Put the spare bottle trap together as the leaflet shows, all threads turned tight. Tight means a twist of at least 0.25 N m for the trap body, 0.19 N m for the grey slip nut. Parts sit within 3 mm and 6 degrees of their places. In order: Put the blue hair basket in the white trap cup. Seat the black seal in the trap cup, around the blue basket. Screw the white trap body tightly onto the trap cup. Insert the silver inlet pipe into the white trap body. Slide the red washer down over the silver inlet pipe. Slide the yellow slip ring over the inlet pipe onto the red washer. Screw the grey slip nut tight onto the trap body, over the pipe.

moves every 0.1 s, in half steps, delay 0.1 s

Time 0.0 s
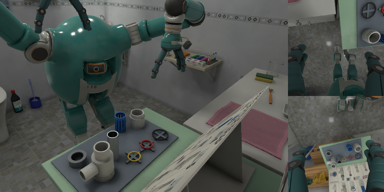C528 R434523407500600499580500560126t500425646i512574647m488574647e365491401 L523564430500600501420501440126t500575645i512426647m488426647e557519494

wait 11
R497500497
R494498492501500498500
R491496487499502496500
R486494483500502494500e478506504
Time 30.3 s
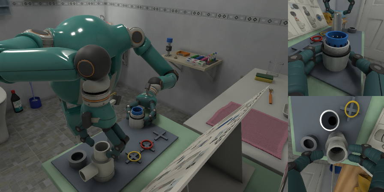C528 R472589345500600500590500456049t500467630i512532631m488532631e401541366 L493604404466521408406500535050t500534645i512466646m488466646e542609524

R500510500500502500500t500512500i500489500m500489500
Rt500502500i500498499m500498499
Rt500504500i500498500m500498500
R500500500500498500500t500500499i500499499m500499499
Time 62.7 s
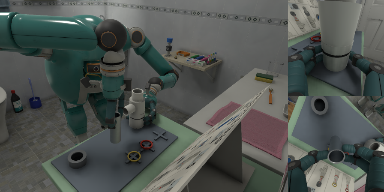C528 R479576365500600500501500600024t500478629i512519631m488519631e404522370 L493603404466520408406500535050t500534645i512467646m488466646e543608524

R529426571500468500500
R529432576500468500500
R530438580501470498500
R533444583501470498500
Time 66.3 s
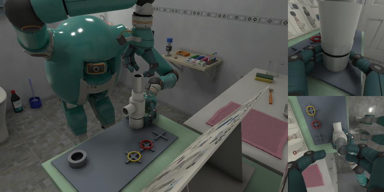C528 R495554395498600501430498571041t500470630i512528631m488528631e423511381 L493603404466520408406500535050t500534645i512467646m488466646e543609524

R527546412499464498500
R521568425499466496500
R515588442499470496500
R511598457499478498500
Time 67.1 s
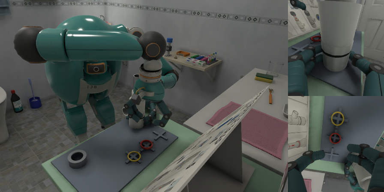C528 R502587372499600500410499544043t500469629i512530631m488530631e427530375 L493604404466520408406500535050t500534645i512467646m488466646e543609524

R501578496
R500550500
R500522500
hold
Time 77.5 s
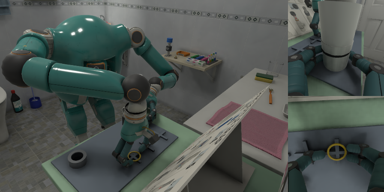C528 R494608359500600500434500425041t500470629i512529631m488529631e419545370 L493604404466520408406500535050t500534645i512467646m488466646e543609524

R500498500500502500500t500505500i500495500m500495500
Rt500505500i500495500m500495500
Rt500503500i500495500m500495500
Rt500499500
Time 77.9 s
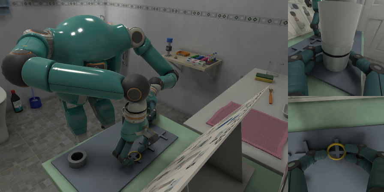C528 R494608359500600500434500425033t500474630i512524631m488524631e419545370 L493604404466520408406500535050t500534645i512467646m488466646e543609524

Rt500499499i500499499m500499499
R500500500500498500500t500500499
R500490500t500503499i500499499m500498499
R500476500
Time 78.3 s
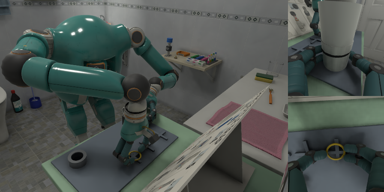C528 R494607359500600500434500425033t500473629i512523630m488523630e419545370 L493604404466520408406500535050t500534645i512467646m488466646e543609524

R499452502
R500432506
R500412513
R500402521
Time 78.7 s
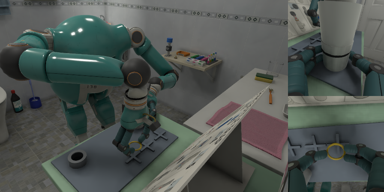C528 R494596360500600500434500425032t500474630i512523630m488523630e419540370 L493604404466520408406500535050t500534645i512467646m488466646e543609524

R501402532
R501406544
R501410552
R500416561
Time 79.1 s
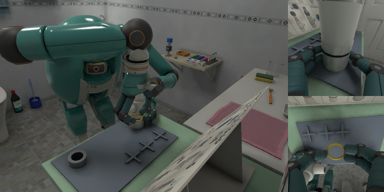C528 R494575368500600500434500425032t500474630i512523630m488523630e419530372 L493604404466520408406500535050t500534645i512467646m488466646e543609524

R501424571502498501500
R502432578e513456519
R501442586
R500454590
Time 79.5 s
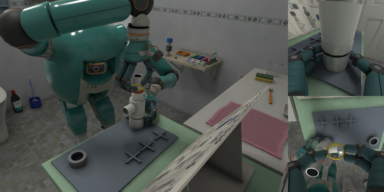C528 R494559384500600500435500424032t500474630i512523630m488523630e420521375 L493604404466520408406500535050t500534645i512467646m488466646e543609524

R500476584
R501496573
R501512544
R501518519
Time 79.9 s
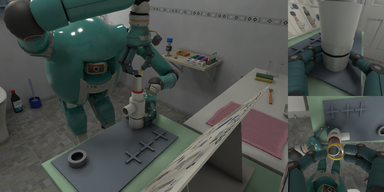C528 R493555401500600500435500424032t500474630i512523630m488523630e423516378 L493604404466520408406500535050t500534645i512467646m488466646e543609524

R499514504
R500506500502500501500
hold
hold
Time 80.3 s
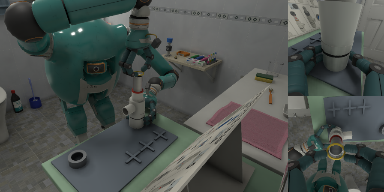C528 R493557402500600500434500425032t500474630i512523630m488523630e424517378 L493604404466520408406500535050t500534645i512467646m488466646e543609524

R500502500502500501500
R500504500504500499500
R500510500
R500516500
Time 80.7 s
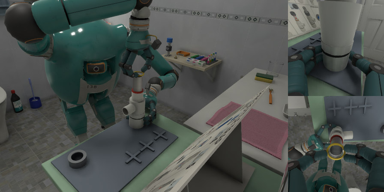C528 R494558402500600503434502425032t500474630i512523630m488523630e424518378 L493604404466520408406500535050t500534645i512467646m488466646e543609524

R500526500502500501500
R500534500
R499540502
R499540502
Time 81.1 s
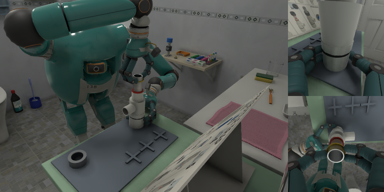C528 R493564402500600504435503424032t500474630i512523630m488523630e423521376 L493604404466520408406500535050t500534645i512467646m488466646e543609524

R500536500
R500530500
R500520500
R500510500
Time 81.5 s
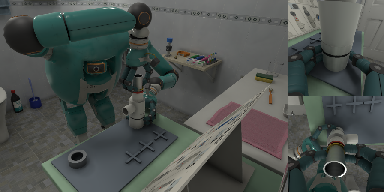C528 R493571402500600504435503424032t500474630i512523630m488523630e423525375 L493604404466520408406500535050t500534645i512467646m488466646e543608524

hold
hold
Rt500502499i500499501m500499500
R500500500500498500500t500501500i500499500
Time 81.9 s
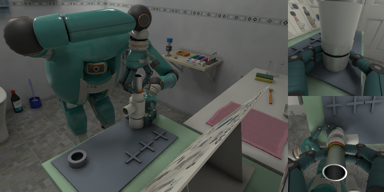C528 R493572402500600503435503424032t500474630i512523630m488523630e423525375 L493604404466520408406500535050t500534645i512467646m488466646e543608524

Rt500499500i500501500m500501500
R500498500500496500500
R500482500t500498500i500502500m500502500
R500462500500496500500i500502500m500502500e500474508
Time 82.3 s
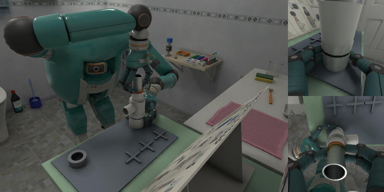C528 R493572402500600503436503423034t500473630i512524630m488524631e423525375 L493604404466520408406500535050t500534645i512467646m488466646e543609524

R499434498498490499500t500493500i500508500m500508500
R492414491498482499500t500498500i500504500m500504500
R478426475501474498500t500493503i500509504m500509504
R461456455500468500500t500496503e458476494
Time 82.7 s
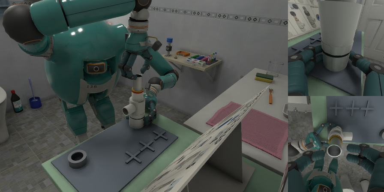C528 R492557401500600503444502417043t500469630i512529630m488529631e423519377 L493603404466520408406500535050t500534645i512467646m488466646e543608524

R444494437498466499500e436488483
R435524430498468499500e423512472
R435548426498468499500e426532469
R440558430498468499500e431538473
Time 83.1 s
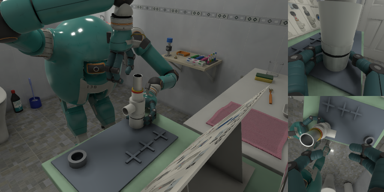C528 R480557387500600502466502406053t500465633i512535634m488535635e410517373 L493603404466521408406500535050t500534645i512467646m488466646e543609524

R441564434498468499500e434540478
R442568436498466499500t500499501e432536484
R443572439498466499500
R447572440498468499500
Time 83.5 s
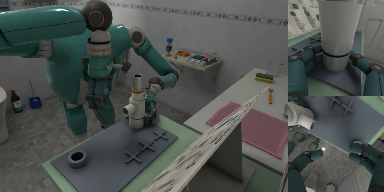C528 R467571373500600501490501400053t500464633i512535634m488535635e395525368 L493604404466520408406500535050t500534645i512467646m488466646e543609524

R448576443498468499500
R450578443498468499500
R453582448498466499500
R459580456498468499500
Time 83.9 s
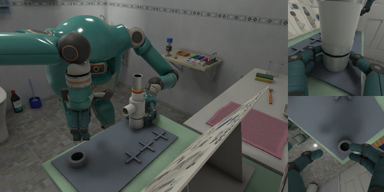C528 R457588360499600501515501401054t500464634i512535634m488535635e383533367 L493604404466520408406500535050t500534645i512467646m488466646e543609524

R473564471498474499500
R488544486499480498500
R497524495
hold
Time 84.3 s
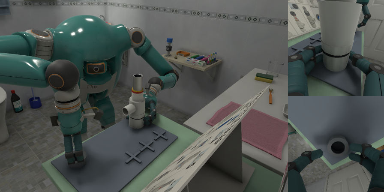C528 R452601355500600500532500405054t500464634i512535634m488535635e377539367 L493604404466520408406500535050t500534645i512467646m488466646e543609524

hold
hold
hold
R500504500
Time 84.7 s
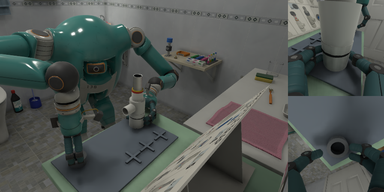C528 R452601355501600500532500405054t500464634i512535634m488535635e377539367 L493604404466520408406500535050t500534645i512467646m488466646e543609524

R502510499
R503520497
R501528496
R500528500
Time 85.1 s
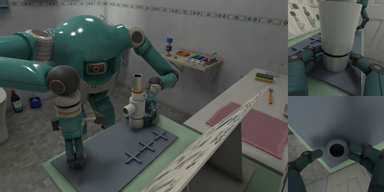C528 R452604354500600500532500405054t500464634i512535634m488535635e378540367 L493604404466520408406500535050t500534645i512467646m488466646e543609524

R500522500500502500500t500503497i500496496m500496496
Rt500505496i500495496m500495496
R500504500t500505496
R500500500500498500500t500501499i500496499m500496499
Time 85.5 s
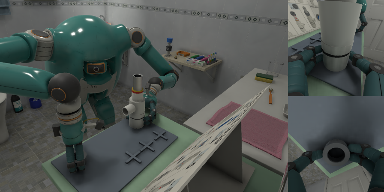C528 R452608354500600500531500405047t500467631i512531631m488531631e378542367 L493604404466520408406500535050t500534645i512467646m488466646e543609524

Rt500500502i500499500m500499500
Rt500505501i500496499m500496499
Rt500510498i500494498m500494498
Rt500511497i500493498m500493498
